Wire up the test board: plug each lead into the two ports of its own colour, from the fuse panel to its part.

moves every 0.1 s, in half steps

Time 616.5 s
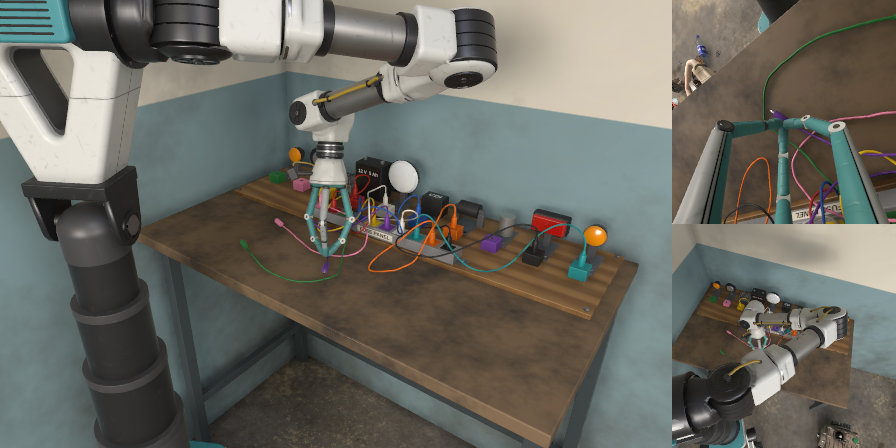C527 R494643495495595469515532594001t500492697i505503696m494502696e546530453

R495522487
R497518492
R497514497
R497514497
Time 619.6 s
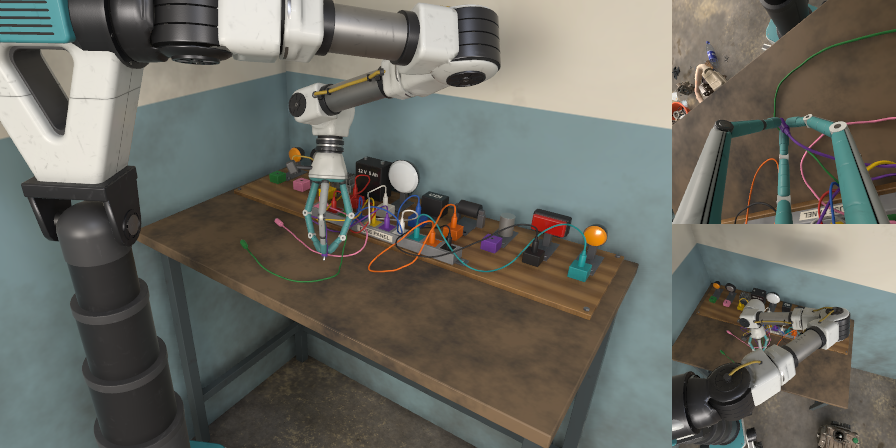C527 R494638492494593465515536592008t500489698i508505698m491505699e547529452

R511480490502496501500t500512496i482490492m519490492
R527464479506494501500t500515494i478488489m523487489
R543450466516486503500t500516494i477487489m524487488
R554446460524478504500t500517493i476487488m525486487
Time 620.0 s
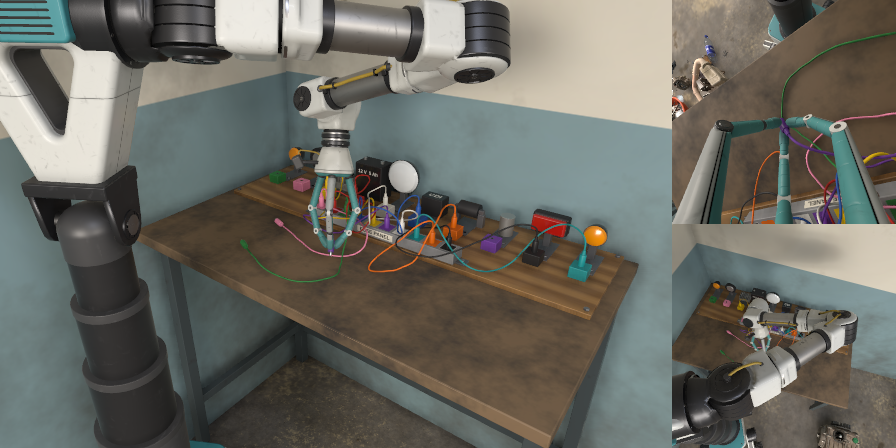C527 R498633489494595469510532594007t500489698i508505698m492505698e548526445

R564446458532472507500t500517494i476486488
R572448459534470508500
R582448461535470509500m524486488
R588450462536468507500e483454327
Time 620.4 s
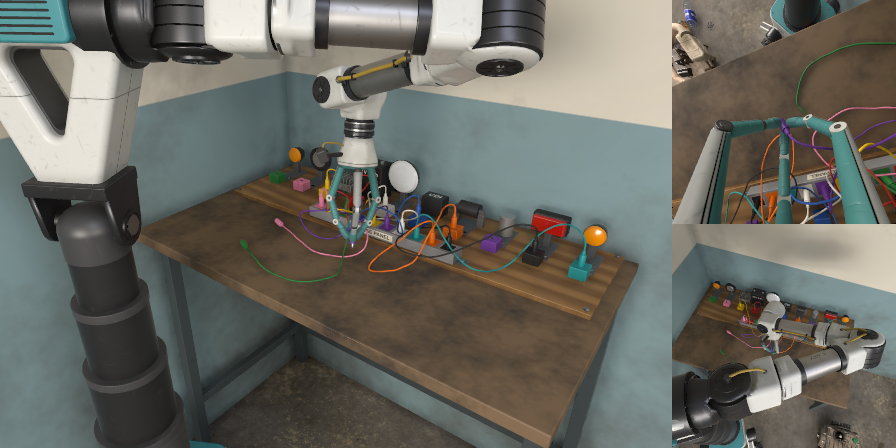C527 R510626484493599486494514599007t500490698i508505698m492506698e551519422

R597450468536468507500e471460329
R601452472536468507500e461468344
R605454478536468507500e455472357
R607456483536470507500e454478380
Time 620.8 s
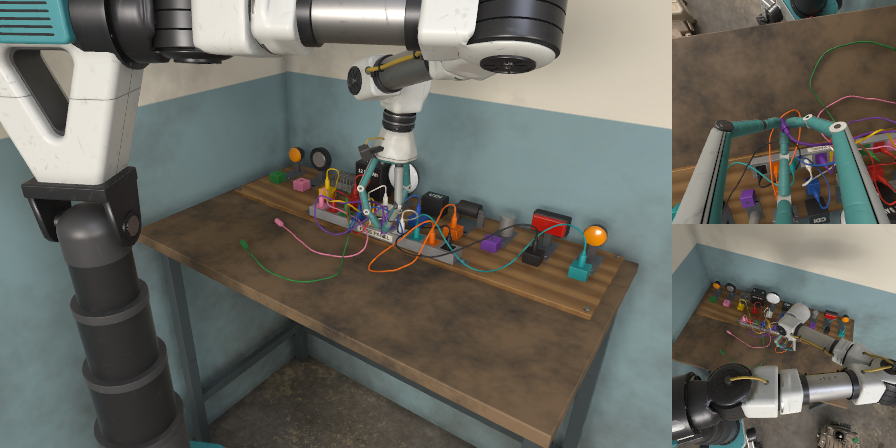C527 R526619482490599504477494597007t500490698i508505698m492506698e546513396

R611458491534470506500e459488404
R611460500534470506500
R612464509534470506500
R608466516534470506500
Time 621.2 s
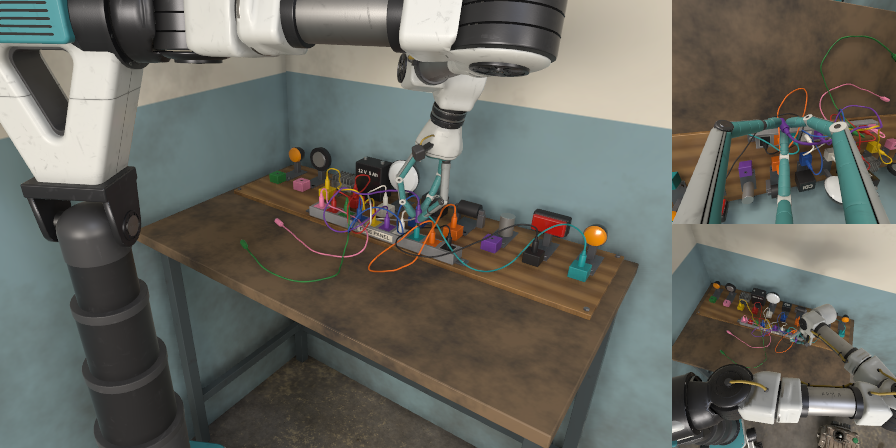C527 R543613483484597520462475589007t500490698i508505698m492506698e540512383

R601470524533474505500
R588474529529476504500e504520506
R571480528523480503500e510522517
R556484526519484502500
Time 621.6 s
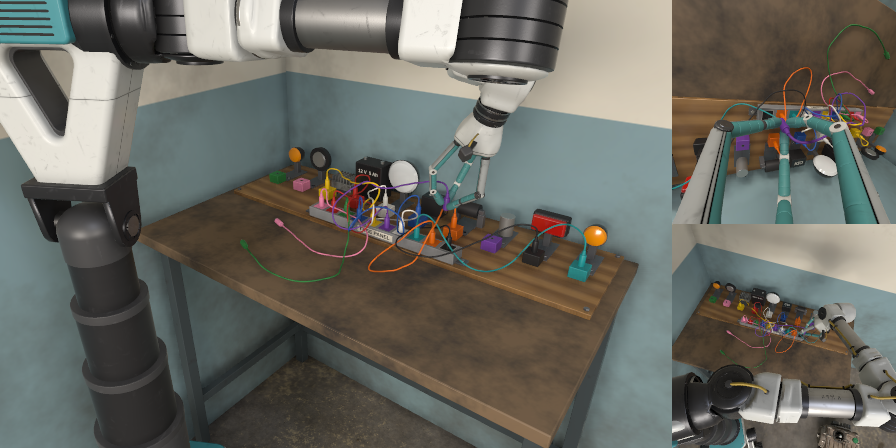C527 R556609487478593531453462580007t500490698i508505698m492506698e539514382

R534488517
R518492510
R505496504503498499500
hold
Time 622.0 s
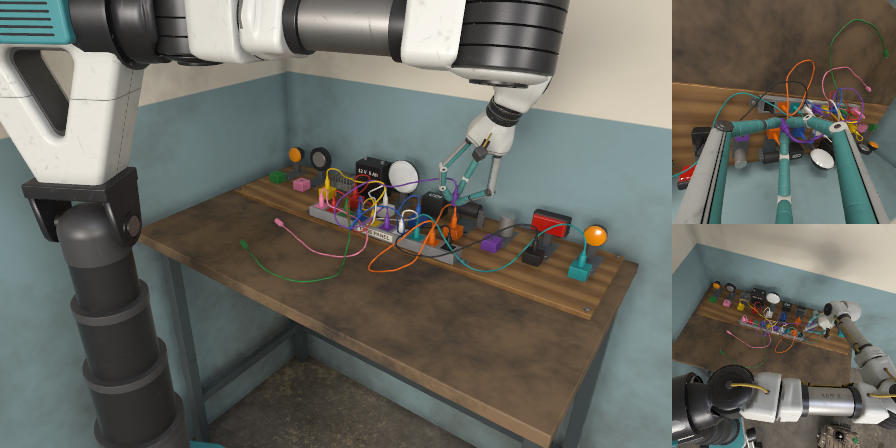C527 R560608490477591535450458576007t500490698i508505698m492506698e540515384

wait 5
R496498500
hold
Rt500516494i475487488m525486488
hold
hold
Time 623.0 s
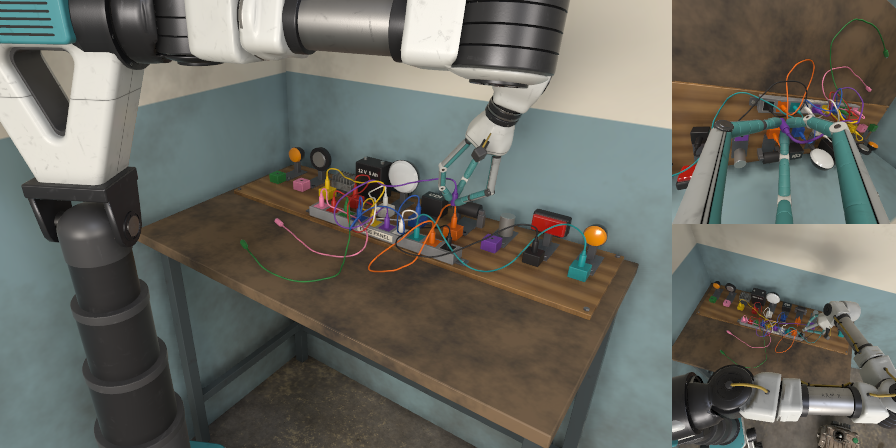C527 R560608490477591535450458576007t500490697i508505698m492506698e540515384

R520496513t500519492i472485485m528484485
R544498530t500520492i471484484m529484484
R571502548
R586510559i471484485
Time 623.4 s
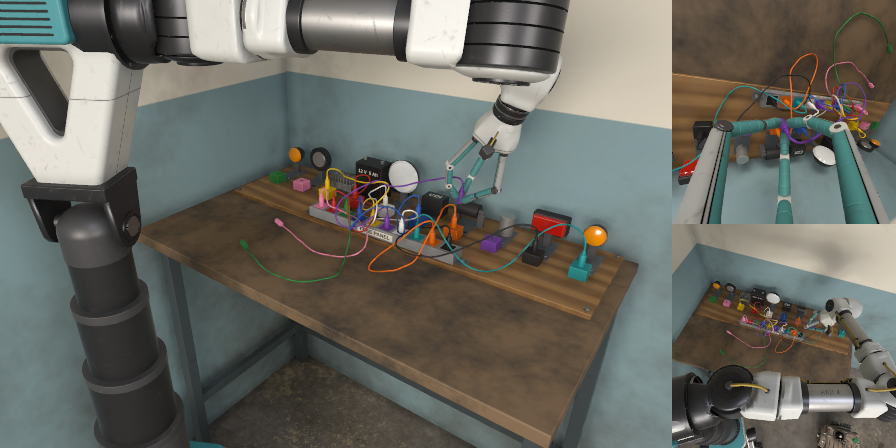C527 R565608493476591535450458576007t500490697i508505698m492506698e543515389

R593520562500500500500
R589532560
R579542554
R568550545
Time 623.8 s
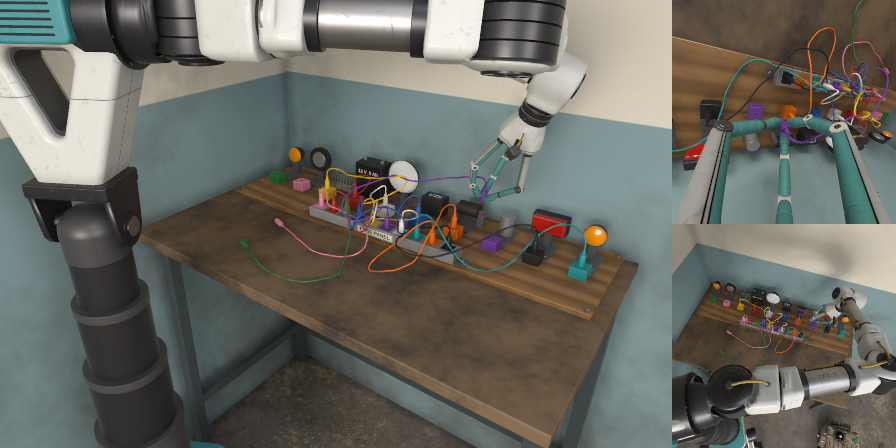C527 R580613503476591535450458576007t500490697i508505698m492506698e548516405

R551550533
R536544522
R520528513
hold
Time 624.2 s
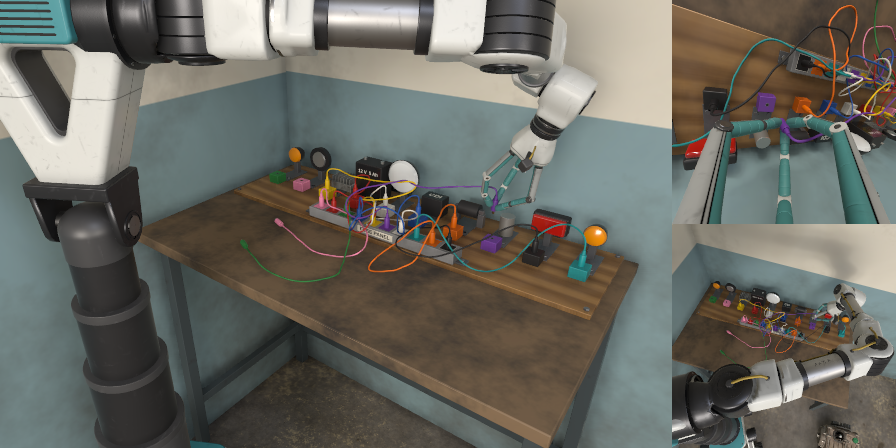C527 R587620508476591535450458576007t500490697i508505698m492506698e550517416

hold
hold
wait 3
R495496496
hold
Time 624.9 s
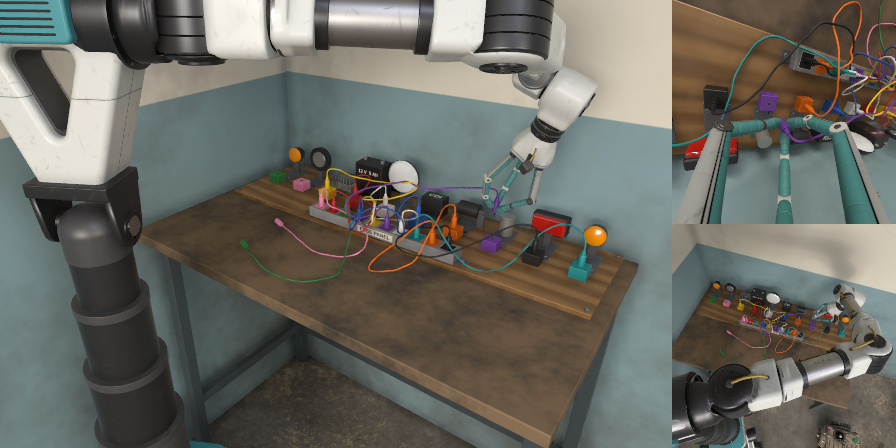C527 R588622508476591535450458576007t500490697i508505698m492506698e550518417

hold
hold
R497514492
R497534486498500499500
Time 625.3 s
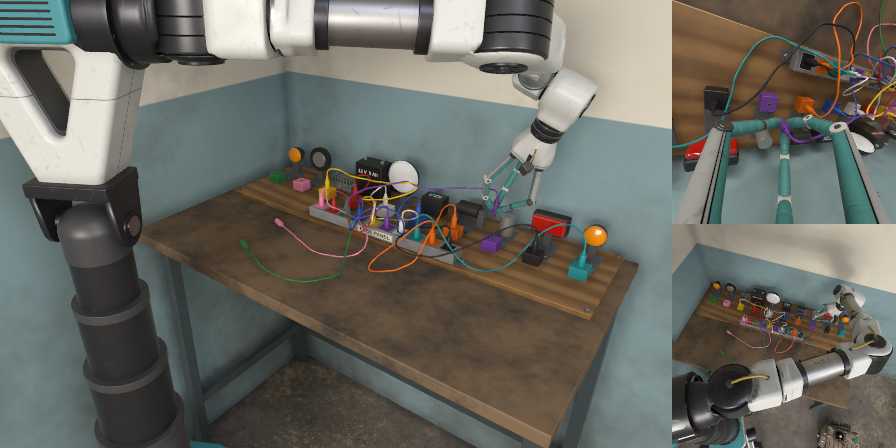C527 R588622508476591535450458576007t500490697i508505698m492506698e550518417

R497548481
R496552483
R496546489
R495538496499500497500
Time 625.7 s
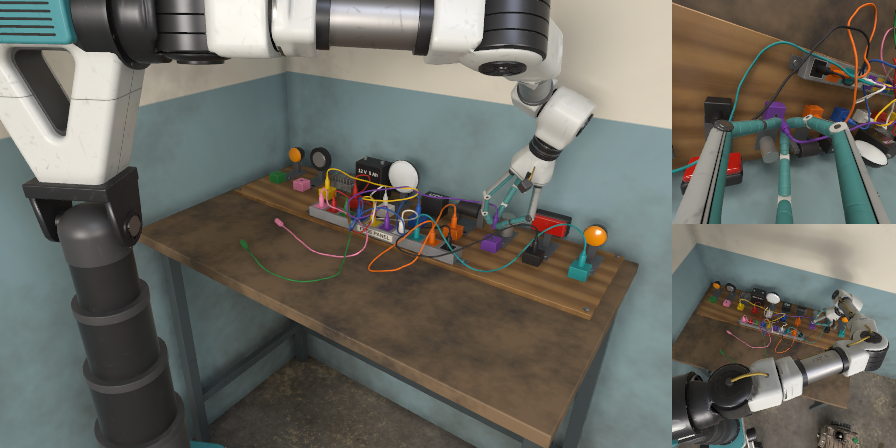C527 R588631506477591534450459576007t500490697i508505698m492506698e550518420

R497526501t500522491i472483485m528482485
R496518505
R497512507
R495510507
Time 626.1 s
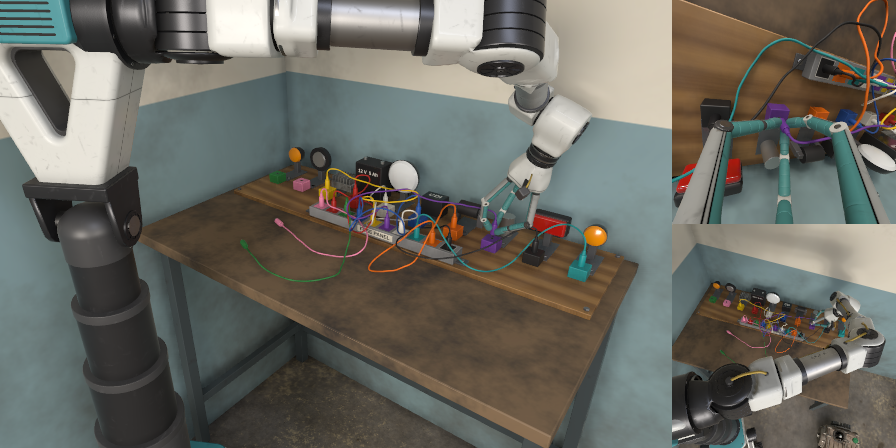C527 R588635507477591534449459576007t500490697i508505698m492506698e551519423

R495506502
R493504497
R496502494
R500502496
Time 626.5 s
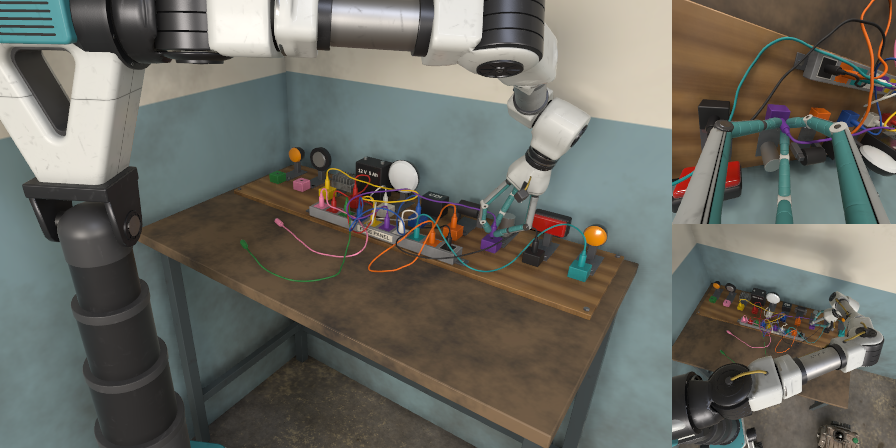C527 R588636507478591534449459576006t500490697i508505698m492506698e551520424

R500502500
R497504503
R492504499
R490504493
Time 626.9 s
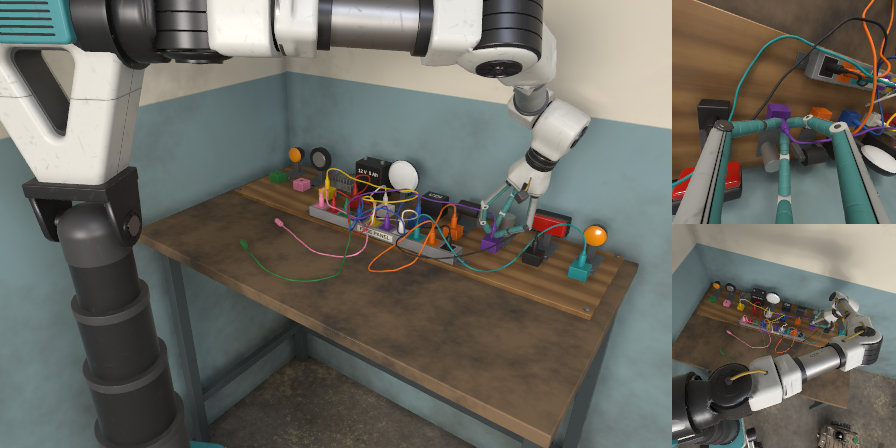C527 R588637507478591534450459576006t500490697i508505698m492506698e551520425

R494504493
R499504493
R499504497499500502500
R496504498
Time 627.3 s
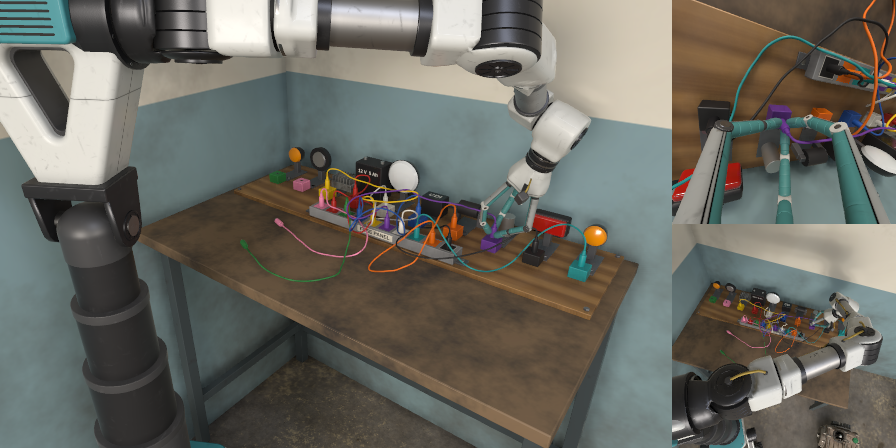C527 R588637507477591534450459576006t500491697i508506698m492506698e551520425

R494504498
R493504497
R493504495
hold
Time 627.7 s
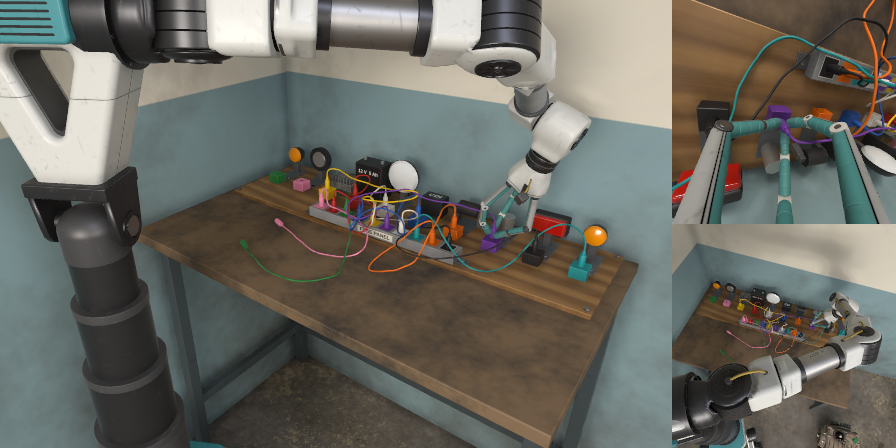C527 R588637507477591534450459576006t500491697i508506698m492506698e551520425

hold
R496502498495500502500t500522491i471482484m529481484
R497502501489500504500m530481484
R497508501489500506500
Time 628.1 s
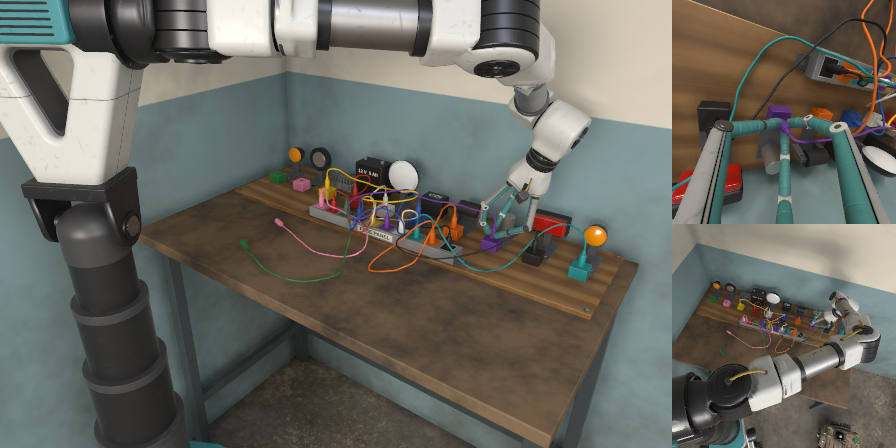C527 R588637507476592532450460577006t500491697i508506698m492506698e551520426

R496512498
R495514496
R493510495
hold
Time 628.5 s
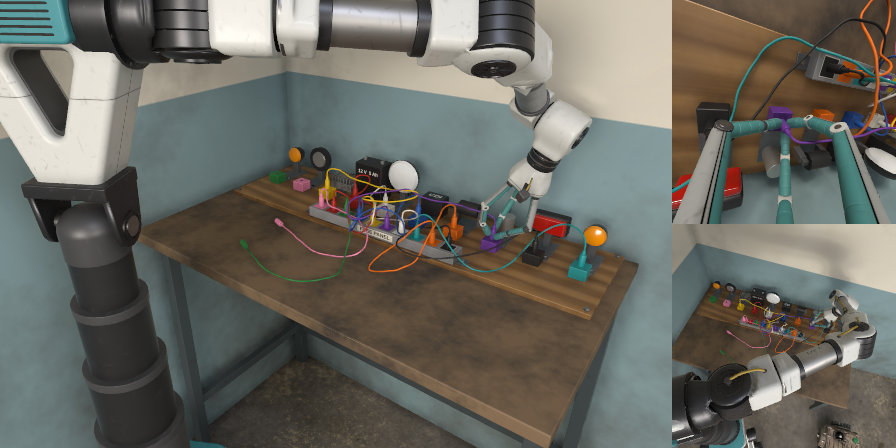C527 R588638507475592530451461578006t500491697i508506698m492507698e551521430

hold
R493508495
R493512495
hold
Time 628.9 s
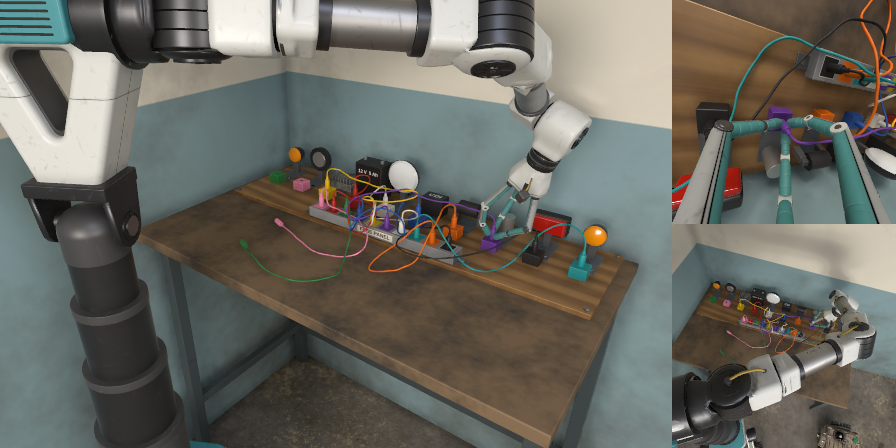C527 R588638507475592530451461578006t500492696i508506698m493507698e551521430

R493510495
R493506495
R493500495
R495494496
R495490496
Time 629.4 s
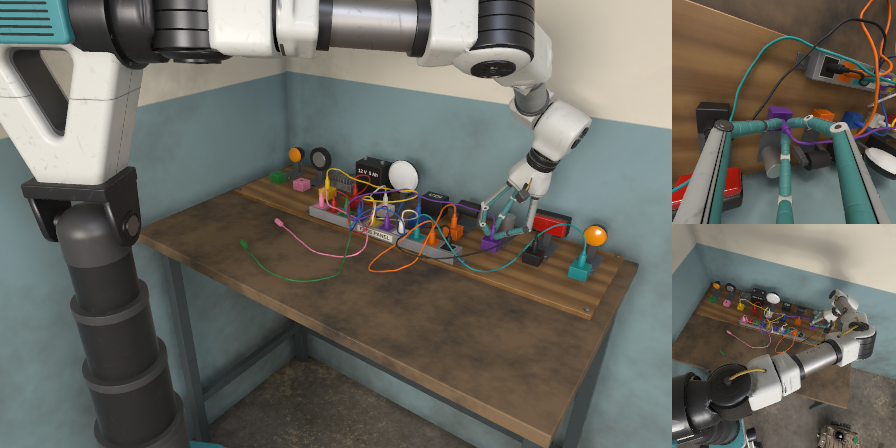C527 R588638507475592530451461578006t500491696i508506698m492507698e551521430

hold
hold
hold
R493494495m529481484
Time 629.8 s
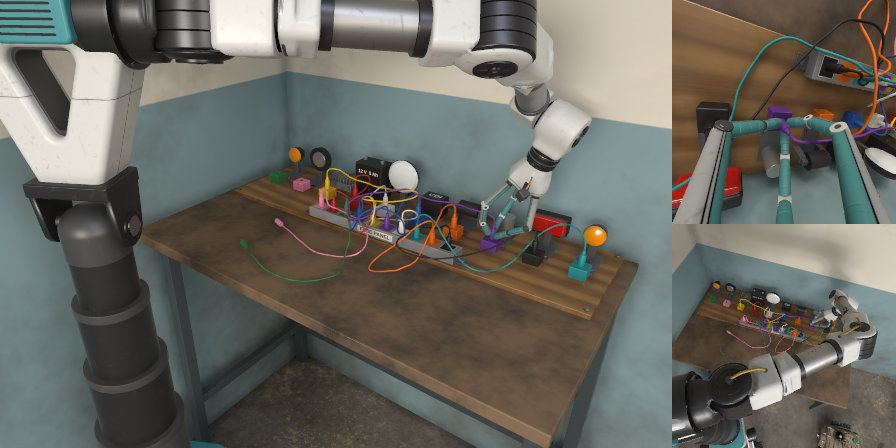C527 R588638507475592529451462578006t500491697i508506698m492506698e551521429

R493496497t500514495i479487490m521486490
R493494497t500501500i496496498m504496498
R493486497t500491502i507503501m493502501
R493464497t500490502i509505501m491504501
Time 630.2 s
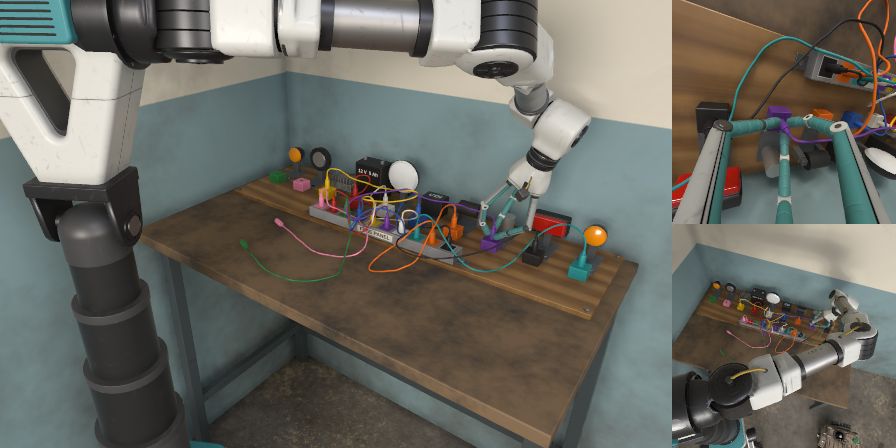C527 R588638507475592529451462578011t500488698i509506698m490507698e551521429

R487440499t500491502i510505501m491504501
R470414504t500497501i504502501m496502501
R446404509500502500500
R418408519497510501500t500501500m501500500
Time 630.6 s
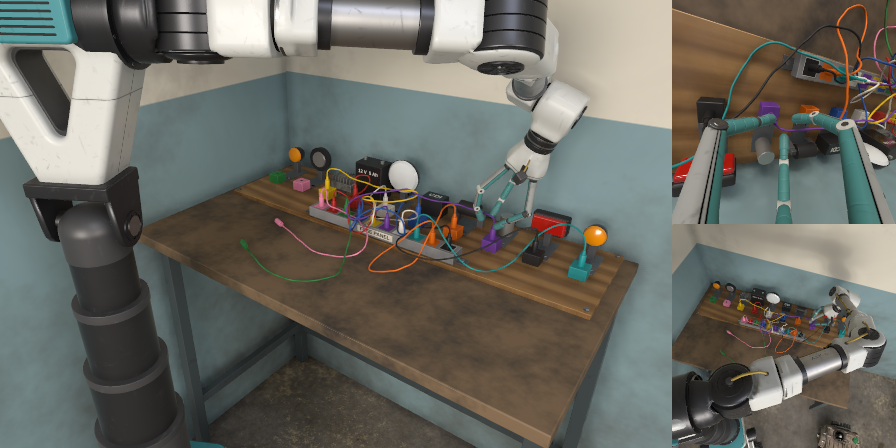C527 R585627508475592529451462578028t500480700i518510699m482510700e550518421

R394422524494518504500t500501500
R378438530493526506500
R371452531493530506500
R366464534492532508500
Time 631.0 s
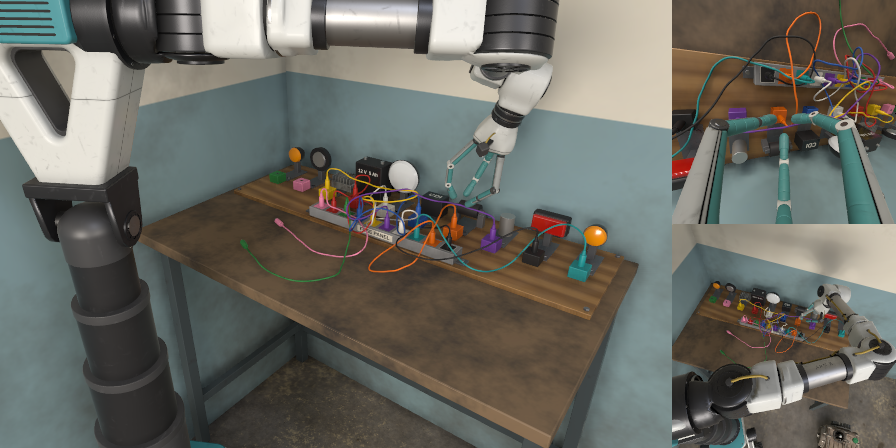C527 R568617512477593529461464585027t500481700i517510700m483510699e549516411

R362472532492532508500
R361478534492530508500
R361482534493530506500
R361486534495528507500
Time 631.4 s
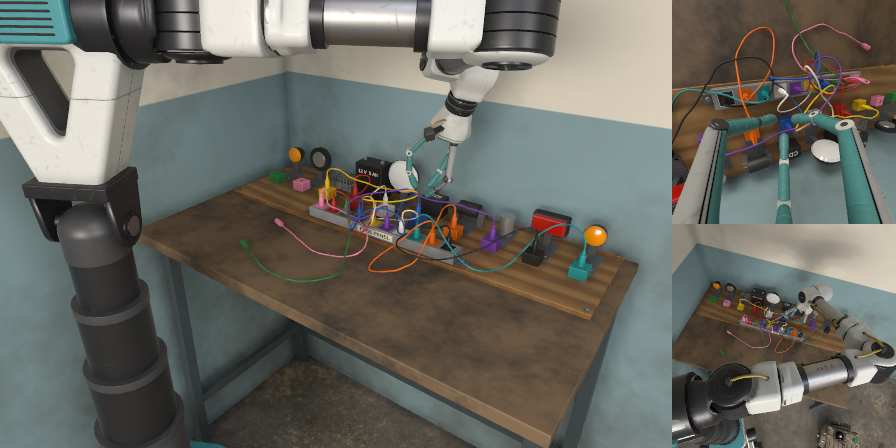C527 R547613518479593529477467591027t500481700i517510700m483510699e549516410

R359492533495528507500
R359496533495526507500
R359498533493526506500
R360500536493526506500
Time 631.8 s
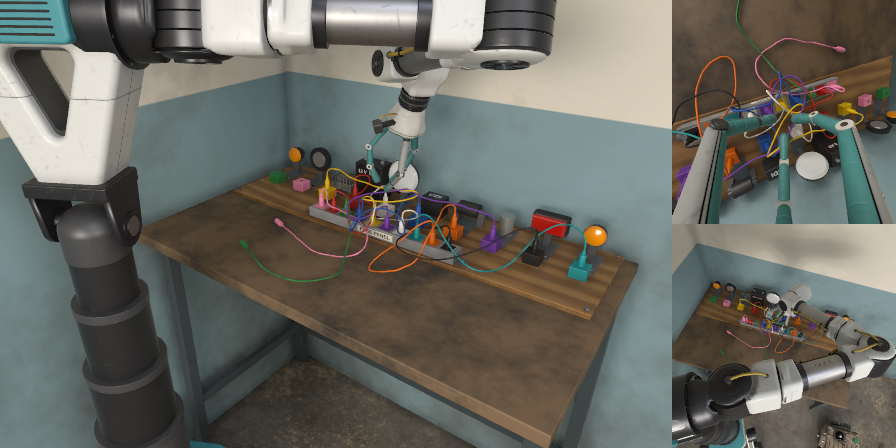C527 R528613523480594529490469594027t500481700i517510700m483510699e550516415

R361504534493526506500
R361508534494528508500
R361512534494528508500
R362518532492530508500e499512598
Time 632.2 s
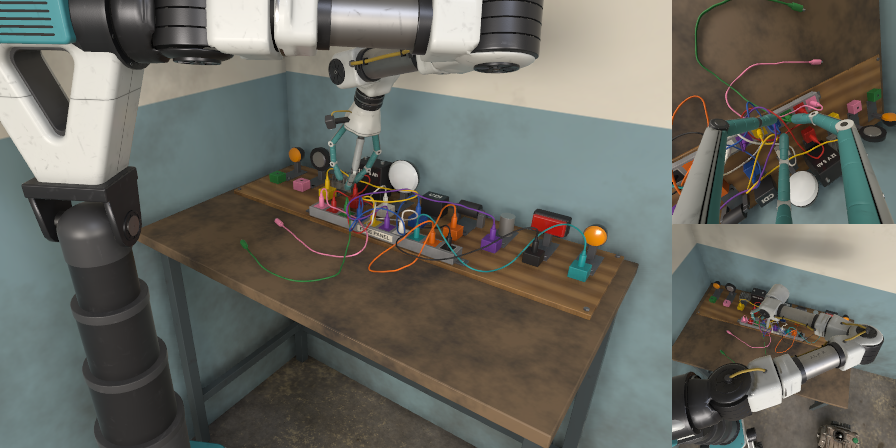C527 R507614528481594528505473596027t500481700i517510700m483510699e551520427

R364524533492532508500e493504612
R366530534492536508500e486508618
R371538531491538507500e479522619
R382548527490542509500e473532613
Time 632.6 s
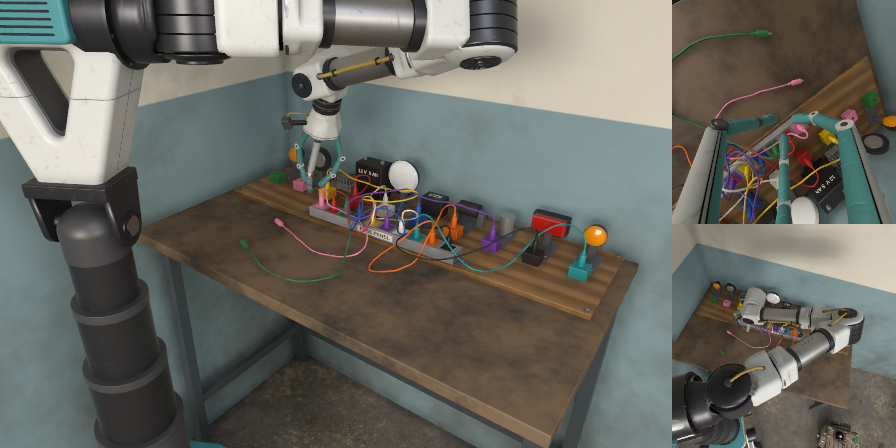C527 R486618534482595527522477595027t500481700i517510700m483510699e549522446

R396558523490544509500
R421566516492538508500
R445570511493530506500
R467566505496518505500
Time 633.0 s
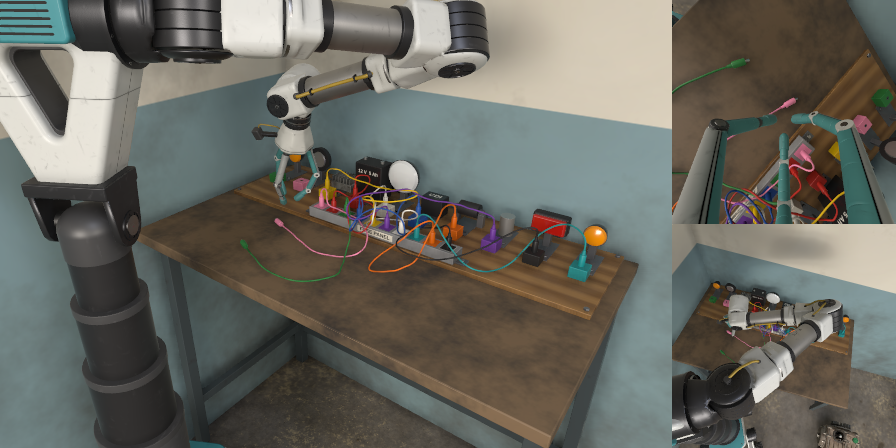C527 R470629538484596525545484588027t500481700i517510700m483510699e544528461

R481556503498510504500
R491538501
R496520498
hold
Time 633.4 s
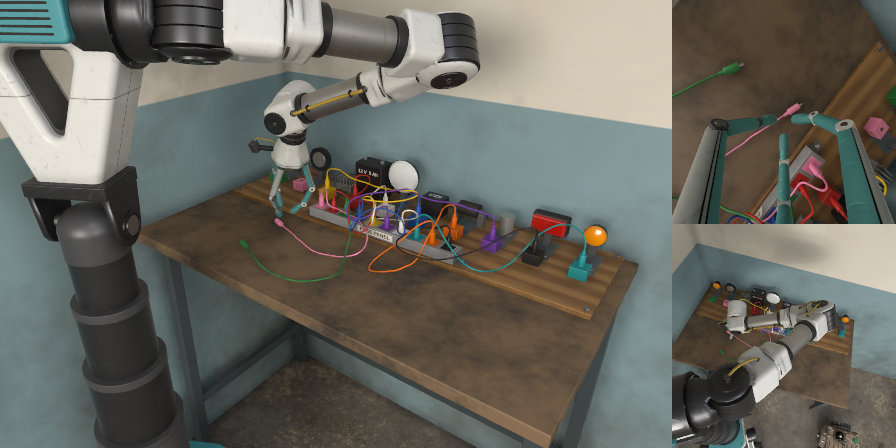C527 R468636538484596525549486586027t500481700i517510700m483510699e542532464

hold
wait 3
R498498499
R500498500
hold
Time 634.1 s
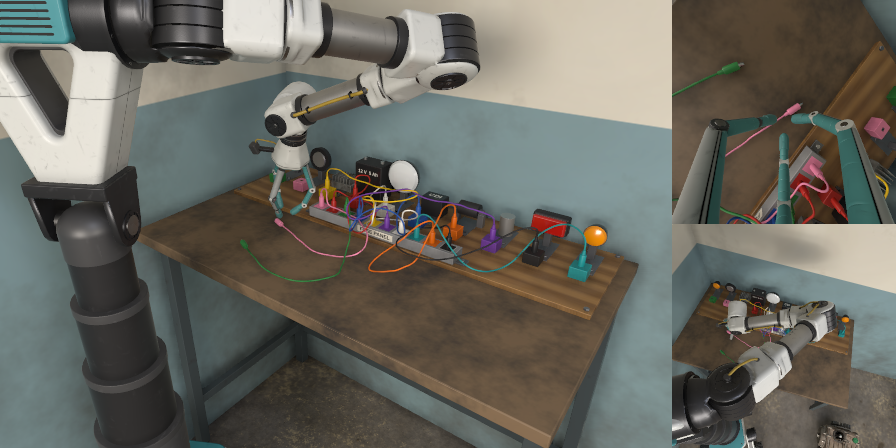C527 R468637538484596525549486586027t500481700i517510700m483510699e542533463

hold
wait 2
R489510510503500499500t500504500i496498500m504497500
R482524523504500500500t500510497i487493496m512493496
R476534531506500501500t500502500i498499500m501499500
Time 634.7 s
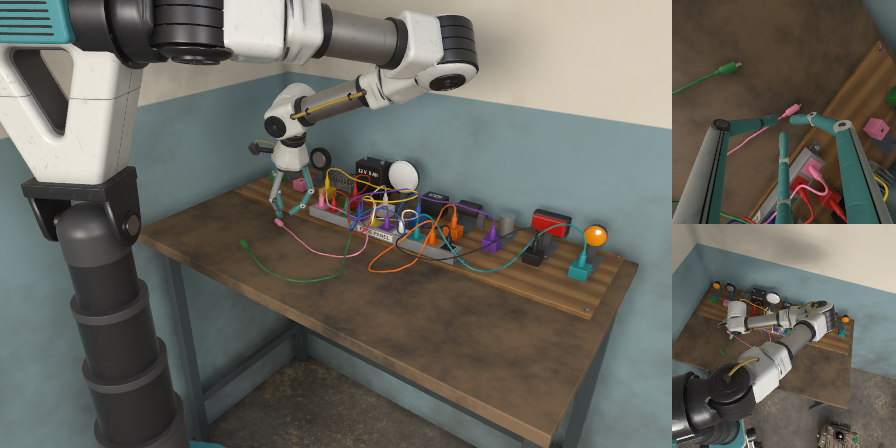C527 R468638539484595525549485586021t500483699i515509699m485509699e541534465

R478538532t500506499i493496498m507496498
R481536524504500502500t500497502i504502502m496502502e486518522
R487530516t500498501
R492524508
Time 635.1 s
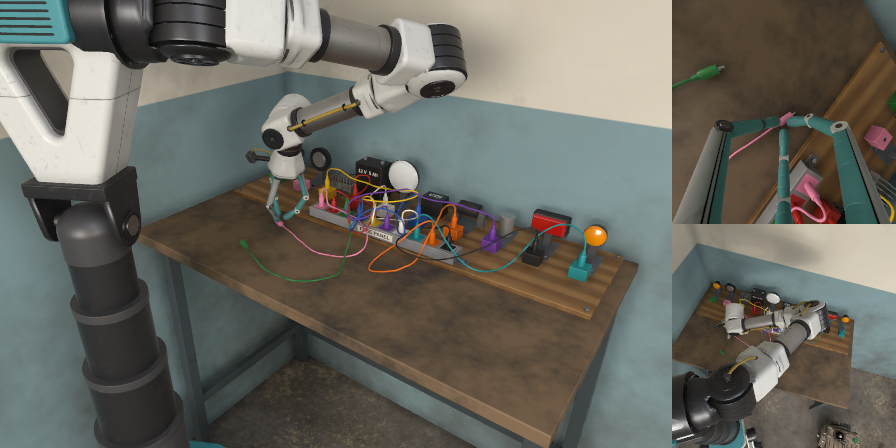C527 R465644544483595527549484586012t500487699i510506699m489506698e539537469

R494518504
R497516501
R498514499
R497512501
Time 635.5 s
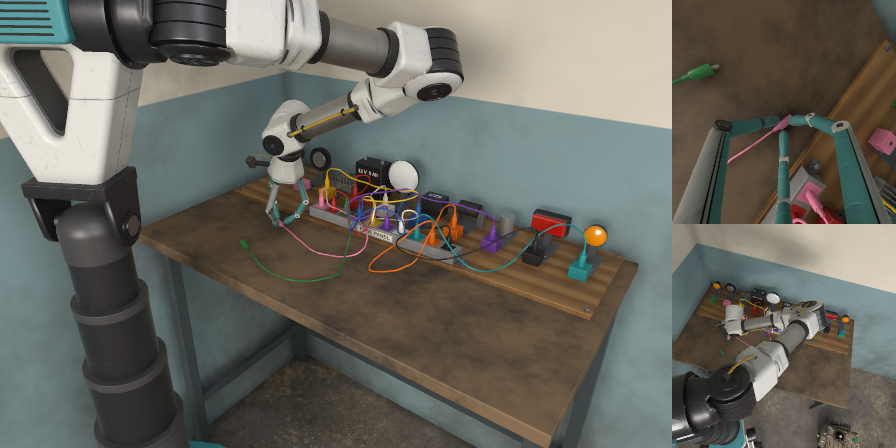C527 R464647545483595528549484586017t500485700i512507699m487507699e538539470

R495508502
R493508506i501501501
R492508508i502502502
Ri504502503
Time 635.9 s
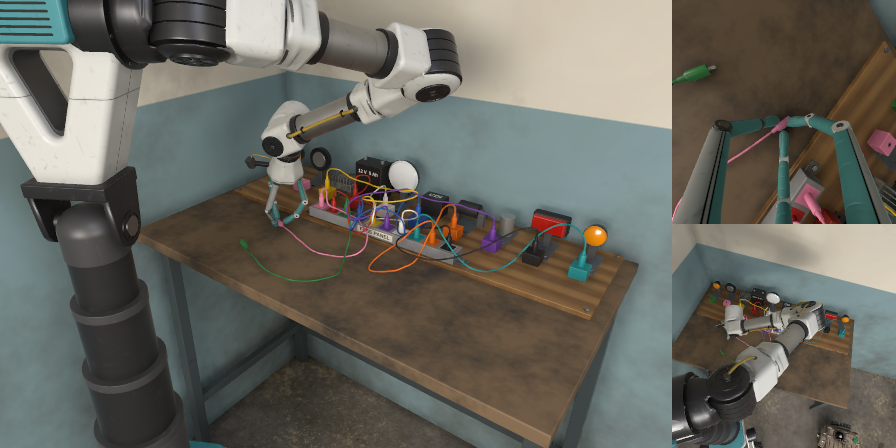C527 R464647546483594528549483586015t500485700i510506697m487507699e537539471

Ri506503504
Ri506504504
hold
Ri501501501
